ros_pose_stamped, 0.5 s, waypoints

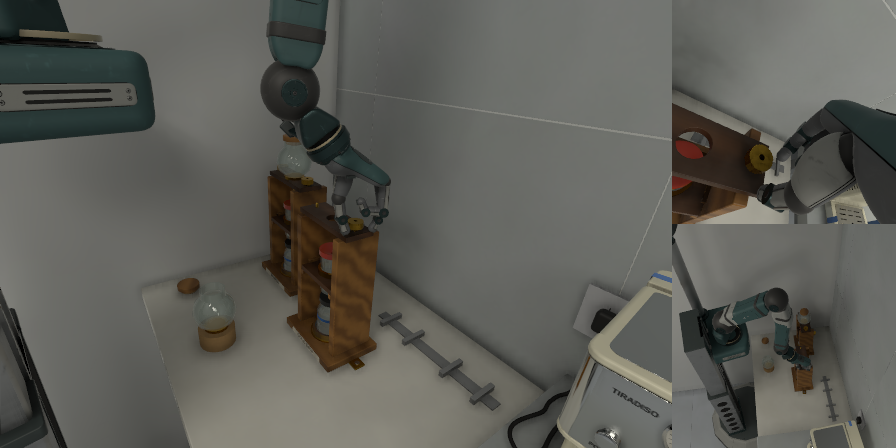R 398 -173 295, 0 0 -100, 87 -49 0, 19, tips 15 22 125, 15 69 125, 7 43 74. Base. Camera -14 -530 540, 64 65 -41, 72 -69 4
pose: {position: {x: 0.3981, y: -0.1733, z: 0.2946}, orientation: {x: 0.864, y: 0.503, z: 0.002, w: 0.000}}
gripper: {position: 0.0186}
thumb: {thumb_x: 0.0149, thumb_y: 0.0225, thumb_z: 0.1248}
index: {index_x: 0.0154, index_y: 0.0690, index_z: 0.1249}
middle: {middle_x: 0.0066, middle_y: 0.0432, middle_z: 0.0743}
base: {forward: 0.0000, left: 0.0000, turn_left: 0.000}

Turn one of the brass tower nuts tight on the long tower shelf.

pose: {position: {x: 0.4280, y: -0.1498, z: 0.2942}, orientation: {x: 0.840, y: 0.542, z: 0.000, w: -0.002}}
gripper: {position: 0.0174}
thumb: {thumb_x: 0.0154, thumb_y: 0.0236, thumb_z: 0.1238}
index: {index_x: 0.0153, index_y: 0.0698, index_z: 0.1258}
middle: {middle_x: 0.0061, middle_y: 0.0432, middle_z: 0.0741}
